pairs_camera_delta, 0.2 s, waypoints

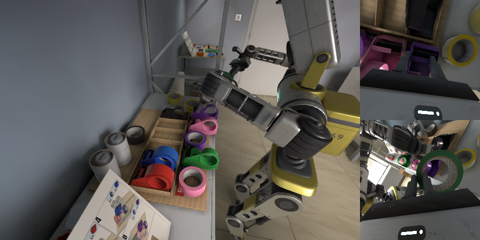R 302 -267 950, -62 75 -25, -52 -15 84, 17. L 108 -68 952, -38 71 59, 17 -58 80, 49. Base. Camera 605, 1 -80 -59

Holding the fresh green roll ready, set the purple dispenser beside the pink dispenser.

R: position x=+0 y=+0 z=+0 rotation rx=+0.6 ry=-0.1 rz=+0.3 grip=-17 | L: position x=+0 y=+10 z=+7 rotation rx=+0.5 ry=+0.3 rz=-0.5 grip=-19 | base forward=+0 left=+0 turn_left=+0.0
